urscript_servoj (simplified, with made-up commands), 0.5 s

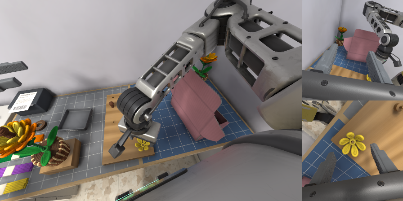R joints 95 21 -114 131 -101 71 -26, 253 -53 896, 0 0 -100, 67 74 0, 66. L joints 34 58 -24 97 -32 71 -72, 429 183 1130, 1 -100 -2, -100 -1 0, 56. Torso joints 434. Base. Head -22 52. Camera 110 -29 1300, 57 -24 -78, -38 -92 0
right: servoj([1.6617, 0.3611, -1.9871, 2.2948, -1.7679, 1.2307, -0.4557])
right: rq_move(101)
left: servoj([0.5993, 1.0037, -0.4211, 1.6989, -0.5654, 1.2350, -1.2599])
left: rq_move(125)
set_torso([0.434])
set_base([0.000, 0.000, 0.0000])
set_head([-0.3918, 0.9019])

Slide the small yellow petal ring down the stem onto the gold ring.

right: servoj([1.5826, 0.3429, -2.0556, 2.2498, -1.8783, 1.1978, -0.4428])
right: rq_move(110)
set_base([0.000, 0.000, 0.0001])
set_head([-0.3904, 0.9009])
